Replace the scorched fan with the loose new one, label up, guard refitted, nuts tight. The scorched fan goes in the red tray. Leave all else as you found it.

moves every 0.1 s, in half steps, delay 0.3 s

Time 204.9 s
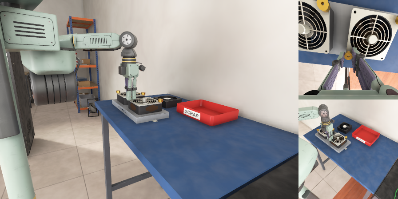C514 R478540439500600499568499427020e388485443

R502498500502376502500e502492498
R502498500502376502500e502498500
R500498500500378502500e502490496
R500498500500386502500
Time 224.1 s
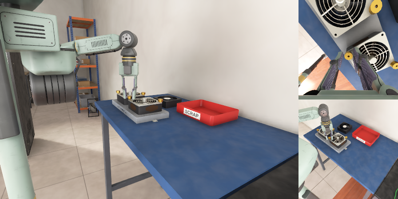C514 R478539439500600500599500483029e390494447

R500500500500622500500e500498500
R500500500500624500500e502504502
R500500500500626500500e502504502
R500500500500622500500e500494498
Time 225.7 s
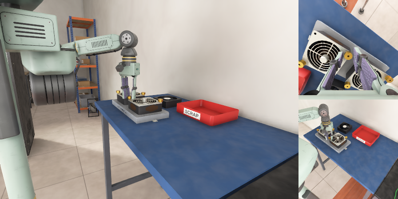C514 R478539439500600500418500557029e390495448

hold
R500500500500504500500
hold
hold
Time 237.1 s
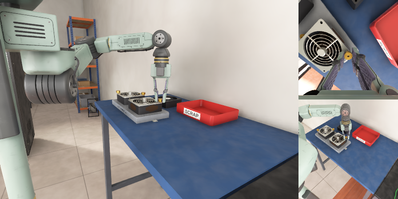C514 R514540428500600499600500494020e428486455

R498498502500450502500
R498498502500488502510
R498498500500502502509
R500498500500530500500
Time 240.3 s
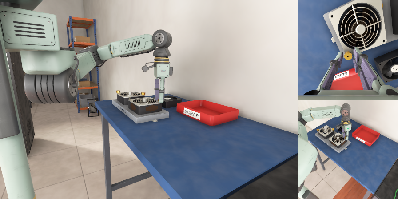C514 R514539428500600500493500600029e430496458

R500502498500498500483
R500502498500488500500
R500500498500446500500
R500500500500402500500e487460489
R500500500500382500500
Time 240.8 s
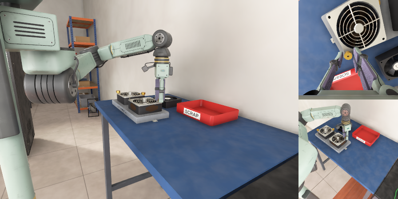C514 R514540428500600500495500600029e431496458

R500500500500378500500
R500500500500376500500e491464487
R500500500500378502500e497482494
R500498500500378502500e502504502
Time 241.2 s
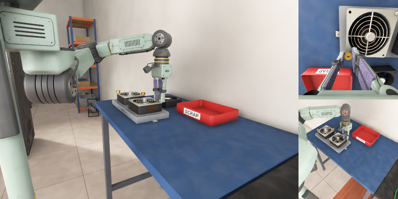C514 R514540428500600500441500580021e429490456

R500498500500376502500e502500500
R498498500500376502500e502506502
R498498500500378502500e500494498
R498498500500376502500e502500500
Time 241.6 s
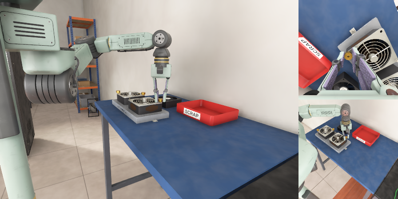C514 R514540428500600500400500505020e428486455

R498498500500376502500e500500500
R498498498500378502500e502504502
R498498498500378502500e500494498
R498498498500378502500e502496498
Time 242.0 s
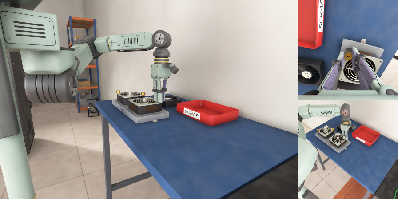C514 R514540428500600500435500424020e428486455

R498498498500378502500e502506502
R498498498500376502500e498502502
R498498498500378500500e500500500
R498498498500378500500e498494498
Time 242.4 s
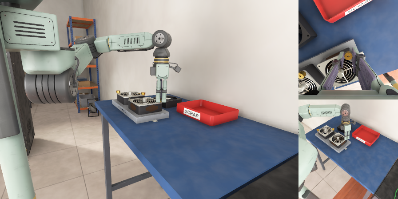C514 R514540428500600500517500401020e428485455

R500498498500376502500e502504502
R500498498498378502500e500500500
R500498498498380500500e500504502
R500498498500376500500e498488496
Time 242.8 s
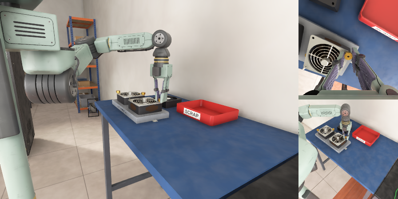C514 R514540428500600500588500452020e427485455

R500498498500386502500
R500498498500426500500
R500498500500470500510
R500498500500498500509
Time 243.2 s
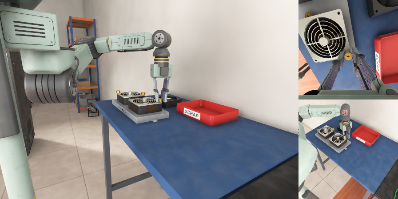C514 R514540428500600500593500538020e427485455

R500498498500512500500
R500500500500554500500
R500500500500596500500
R500502500500616500500e512552519
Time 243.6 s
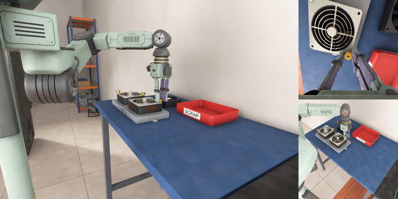C514 R514539428500600500575500566026e427481453

R500500500500620500500
R500500502500622500500
R500500500500622498500e509526507
R500502500500626498500e506512503
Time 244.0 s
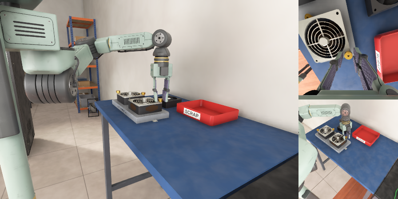C514 R514539428500600499599500513029e428488456

R500500500500624500500e502506502
R500500500500622500500e500500500
R500500500500624498500e500502500
R500500502500622498500e496498500
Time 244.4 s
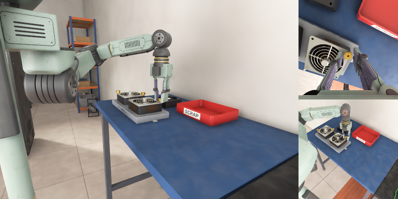C514 R514539428500600499572499431029e430494458

R500500502500622500500e500500500
R500500500500622500500e500494498
R500500498500622500500
R500500500500624498500e500498500
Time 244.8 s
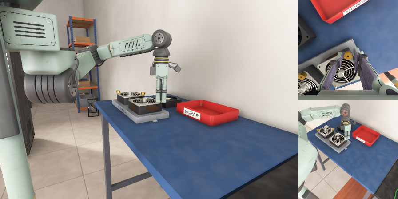C514 R514539428500600499492500400029e430495458

R500500500500624498500e500502500
R500500500500624500500e498490498
R500500500500626500500e502502500
R500500500500624500500e498492498
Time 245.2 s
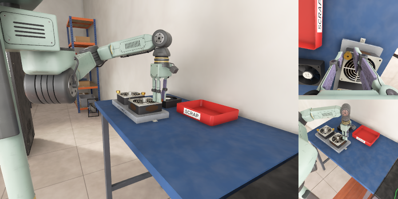C514 R514539428500600500418500443029e430495458

R500500500500624500500
R500500500500624500500e500500500
R500500500498622500500e500500500
R500500500500624498500e498500500
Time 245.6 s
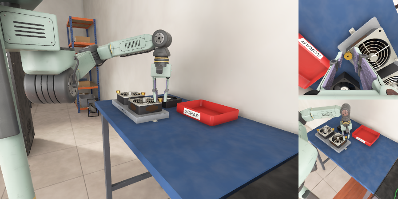C514 R514539428500600500404500529029e430495458

R500500500500616498500e498500500
R500500500500570500500
R500500500500528500500
R500500500
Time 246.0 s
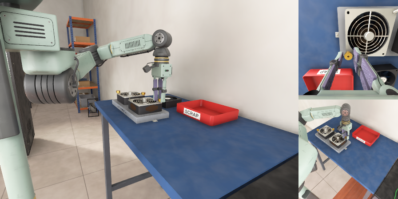C514 R514539428500600500464500593029e430495458

hold
R500500500500498500484
R500500500500496502500
R500500500500488502500
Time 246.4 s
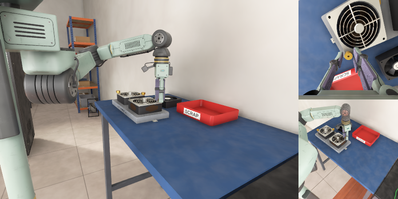C514 R514539428500600500495500600029e430496458

R500500500500448500500
R500500500500404500500
R500500500502382500500e489450485
R500500500502376502500
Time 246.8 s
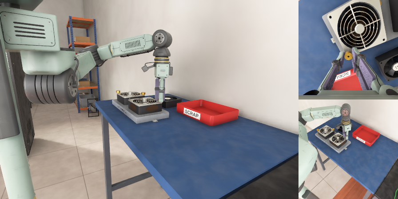C514 R514539428500600500491500600021e430495458

R500500500500376502490e497476492
R500500500500376502500e497486494
R500500500500376500500e500500500
R498500500502376500500e500500500
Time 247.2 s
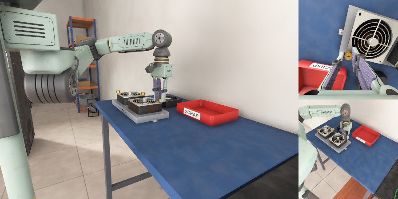C514 R514539428500600500424500565020e428486455

R498500500500380502500e502504502
R498500500500376502500e502506502
R498500500500376502500e500500500
R498500500500376502500e500500500
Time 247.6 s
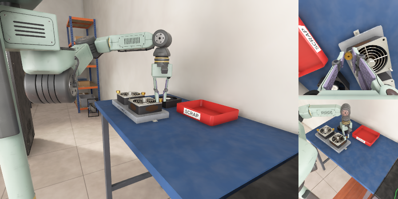C514 R514539428500600500402500482020e428485455

R498500500500376502500e500496498
R498500500500378502500e502506502
R498500498500378502500e500496498
R498500498500380502500e502500500
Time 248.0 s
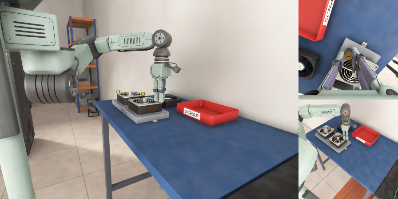C514 R514539428500600500453500412020e428486455

R498500498500376502500e500494498
R498500498500378502500e502504502
R498500498500376500500e502506502
R500500498500376502500e504502500
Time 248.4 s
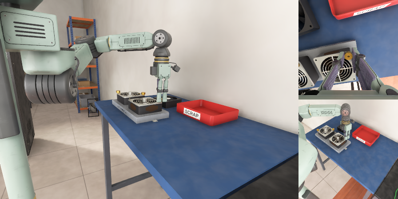C514 R514539429500600500539500408020e428485455

R500500498500380502500e502496498
R500500498500378502500e502496498
R500500498502376502500e502496498
R500500498502384502500e502498500
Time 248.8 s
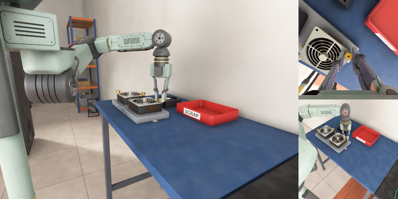C514 R514539429500600500596500473020e428485455

R500500498500424500500
R500500500500472500510
R500500500500496500509
R500500500500512500500
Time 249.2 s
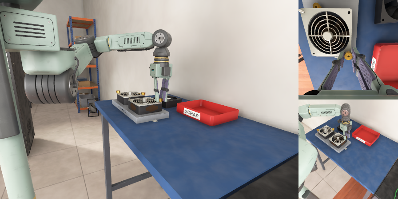C514 R514539428500600500583500556020e428485454

R500498500500554500500
R500500500500596500500e511544515
R502500500498618500500
R502502500498624500500
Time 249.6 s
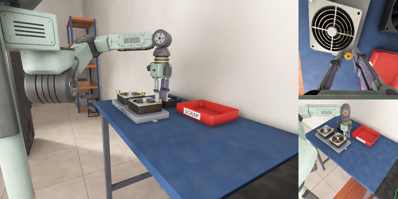C514 R514539428500600500577500564029e428484454

R500500500500624500500e505520507
R500500500500620500500e504506502
R500500500500622500500e498496500
R500500500500624498500e500502500
